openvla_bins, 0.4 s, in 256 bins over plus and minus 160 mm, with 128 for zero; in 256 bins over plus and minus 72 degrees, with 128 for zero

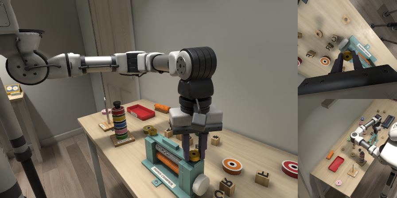R 113 138 400, 8 95 31, -100 9 -2, 27. Base. Camera 389, -8 -95 -32

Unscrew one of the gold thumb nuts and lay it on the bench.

128 128 128 122 51 102 0 128 128 128
